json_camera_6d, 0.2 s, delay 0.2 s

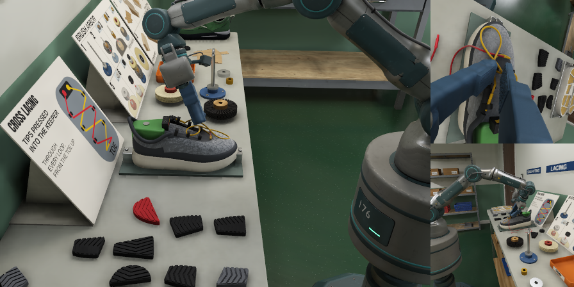R -41 -61 1074, 36 93 7, -5 10 -99, 10. Base. Camera 1502, 2 -84 -54
{"arm": {"position": [-0.041, -0.061, 1.074], "rotation": [0.931, -0.355, -0.079, -0.048, 0.096, -0.994], "gripper": 0.010}, "base": [0.000, 0.000, 0.000]}

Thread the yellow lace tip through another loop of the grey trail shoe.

{"arm": {"position": [-0.039, -0.054, 1.078], "rotation": [0.919, -0.390, -0.058, -0.017, 0.109, -0.994], "gripper": 0.010}, "base": [0.000, 0.000, 0.000]}
